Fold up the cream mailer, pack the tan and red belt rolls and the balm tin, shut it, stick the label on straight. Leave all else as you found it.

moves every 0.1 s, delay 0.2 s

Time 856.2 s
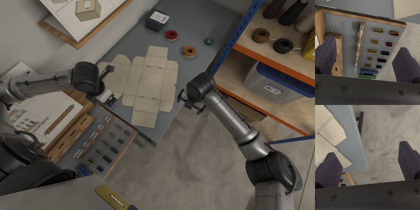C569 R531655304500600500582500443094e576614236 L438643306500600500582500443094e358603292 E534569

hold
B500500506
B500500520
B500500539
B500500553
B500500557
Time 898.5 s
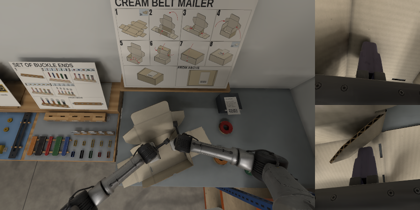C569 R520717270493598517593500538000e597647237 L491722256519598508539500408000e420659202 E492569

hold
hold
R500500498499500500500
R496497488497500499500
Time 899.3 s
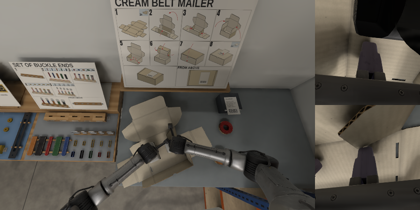C569 R513719264493599509592503539000e592650236 L491722256519598508539500408000e420659202 E492569

R505509485488499511500 L499504500500499499500
R504509492493500507500 L494491499499494497500
R502510498 L488478497498487495500
R498507501 L481477493496479493500
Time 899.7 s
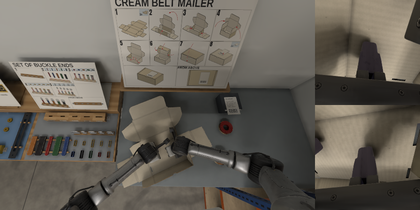C569 R515721257479598493590522538000e596649234 L490722256519598508540499408000e419659201 E492569

L477486489495474492500
L475493486494472491500e490496460
R498506501499499501500 L475494487495471491500e492495460
L474494489494471490500e491493463
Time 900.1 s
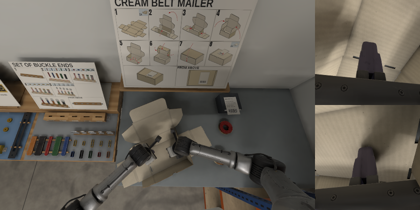C569 R515722257478597492590523537000e596648234 L484714253525596508562490422000e414658193 E492569

L473494491494473489500
L470495496493474487500
L469497500492475485500
L467498505492476484500
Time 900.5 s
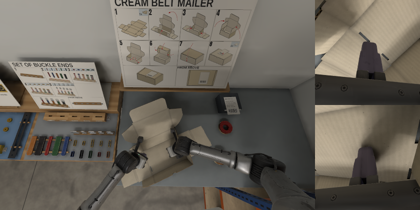C569 R515722257478597492590523537000e596648234 L472712248537592513587471459000e409655174 E492569

L467498507492477483500
L467498508491478482500
L467499509491478482500
L466500515492478482500
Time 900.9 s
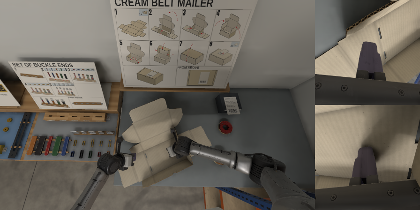C569 R515722257478597492590523537000e596648234 L460711250551585517586450491000e404652170 E492569

L467503522494480482500e499501505
L476510535498487485500
L491517544501495489500
L511520538
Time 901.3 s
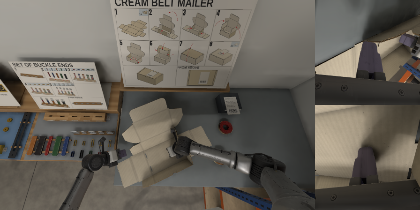C570 R515722257478597492590523537000e596648234 L447711256565572525568430523000e401650169 E492569

L525519520
L526510497499500503500
L517498482498500505500
L510492474498500506500
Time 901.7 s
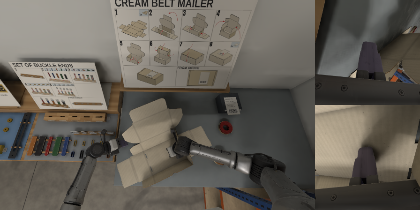C569 R515722257478597492590523537000e596649234 L451719270571565529560424525000e409656182 E492569

L509491473498499506500
L512490476501498511500
L513488481503497516500
L514489486503496520500e529501473
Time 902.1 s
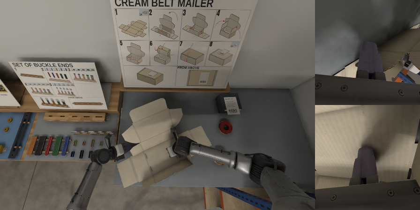C569 R515722257478597492590523537000e596648234 L456717261565570528565429527000e409654174 E492569

L513491491502495522500
L512494494500495522500
L512495495498496522500
L513497496494497522500
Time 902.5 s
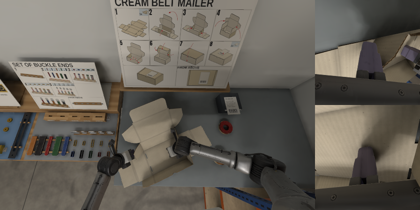C569 R515722257478597492590523537000e596648234 L461711254539586534582451529000e422654161 E492569

L516499497491497521500
L518502499489498520500
L522505499488498518500
L524508501491499513500
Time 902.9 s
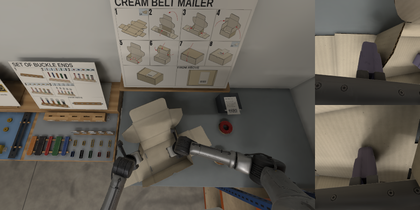C569 R515722257478597492590523537000e596648234 L466710252514595528591476535000e435656162 E492569

L526511503495500507500
L524513506497500504500
L523513509
L518514513
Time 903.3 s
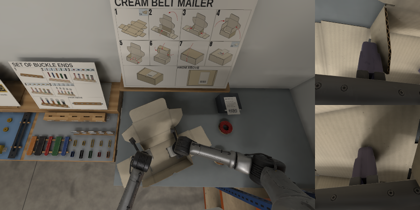C569 R515722257478597492590523537000e596648234 L476713252495598517592498538000e448658169 E492569

L512514513
L505509509
hold
L499500501
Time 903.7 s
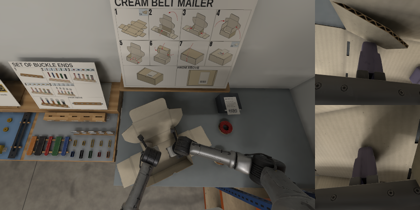C569 R515722257478597492590523537000e596648234 L484719257493599516592500538000e454659176 E492569

hold
hold
hold
hold
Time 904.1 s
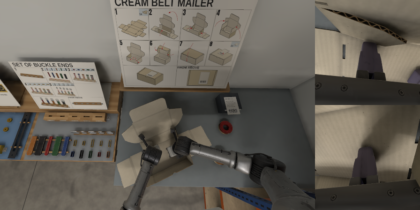C569 R515722257478597492590523537000e596648234 L485720257493599515592500538000e455659177 E492569

L498500501
hold
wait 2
L513494495498499499500
L526485490496499498500
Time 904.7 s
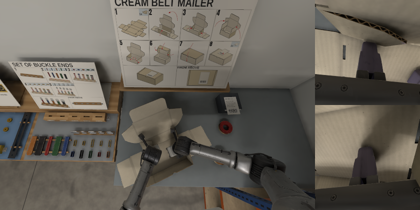C569 R515722257478597492590523537000e596648234 L484720258493599516592500538000e455659177 E492569

L523467488493499497500
L507453487491499496500e506498496
L498454476491500496500e496498487
L495466462493500497500
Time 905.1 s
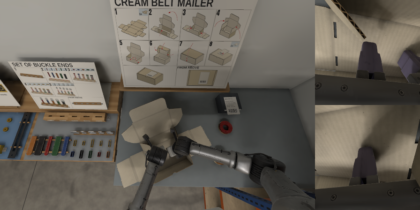C569 R515722257478597492590523537000e596648234 L492710254496600508592500540000e460657175 E492569

R499506500 L494481449495500499500
L493492442
L493498439
L494501440500500500500
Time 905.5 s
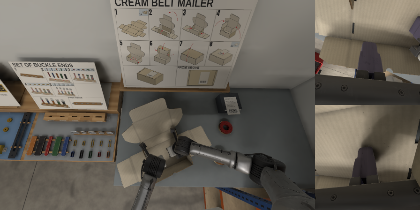C569 R515722257478597492590523537000e596648234 L490698237500600500592500540000e458655165 E492569

L491510448e475479457
L487521457
L483532471
L482537483
